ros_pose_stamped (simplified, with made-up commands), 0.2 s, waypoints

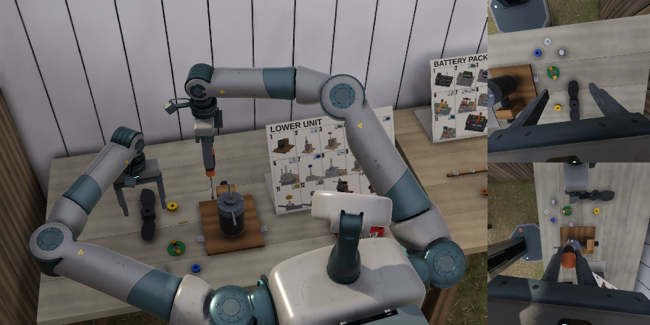R 557 178 1202, 0 0 -100, 97 -25 0, 29. L 590 376 1032, 0 -2 -100, 6 100 -2, 99. Camera -557 356 2287, 69 -17 -70, -27 -96 -3
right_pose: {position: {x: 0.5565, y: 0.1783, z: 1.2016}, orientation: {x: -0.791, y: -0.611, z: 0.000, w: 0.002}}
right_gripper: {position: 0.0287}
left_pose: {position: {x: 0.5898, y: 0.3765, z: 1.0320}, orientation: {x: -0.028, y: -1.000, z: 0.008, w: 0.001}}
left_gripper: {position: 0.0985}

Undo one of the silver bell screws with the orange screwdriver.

right_pose: {position: {x: 0.5623, y: 0.1714, z: 1.1998}, orientation: {x: -0.934, y: -0.357, z: 0.000, w: -0.003}}
right_gripper: {position: 0.0002}
left_pose: {position: {x: 0.5895, y: 0.3759, z: 1.0282}, orientation: {x: -0.046, y: -0.999, z: 0.002, w: 0.000}}
